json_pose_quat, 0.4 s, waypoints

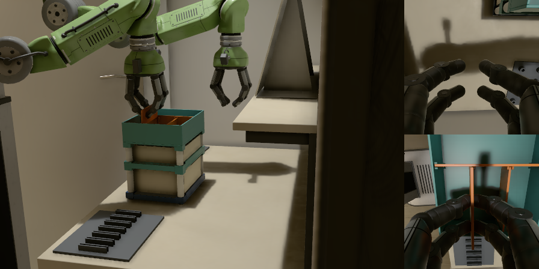R 399 20 220, 0 10 -100, 100 -4 0, 0, tips 18 -5 146, 18 7 146, -18 6 146, -18 -6 145. L 568 226 210, 0 0 -100, -100 7 0, 15, tips 19 16 146, 18 -15 146, -18 -16 146, -18 16 146. Base. Camera 794 -1053 447, -23 94 -25, 97 23 -2
{"right": {"position": [0.399, 0.020, 0.220], "rotation": [0.036, -0.719, -0.693, -0.034], "gripper": 0.000, "thumb": [0.018, -0.005, 0.146], "index": [0.018, 0.007, 0.146], "middle": [-0.018, 0.006, 0.146], "ring": [-0.018, -0.006, 0.145]}, "left": {"position": [0.568, 0.226, 0.210], "rotation": [0.001, 0.680, -0.733, -0.001], "gripper": 0.015, "thumb": [0.019, 0.016, 0.146], "index": [0.018, -0.015, 0.146], "middle": [-0.018, -0.016, 0.146], "ring": [-0.018, 0.016, 0.146]}, "base": [0.000, 0.000, 0.000]}

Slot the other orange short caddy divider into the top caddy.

{"right": {"position": [0.401, 0.019, 0.216], "rotation": [0.036, -0.721, -0.692, -0.034], "thumb": [0.018, 0.020, 0.129], "index": [0.018, -0.031, 0.118], "middle": [-0.018, -0.030, 0.121], "ring": [-0.018, 0.029, 0.122]}, "left": {"middle": [-0.018, -0.016, 0.147], "ring": [-0.018, 0.015, 0.146]}}
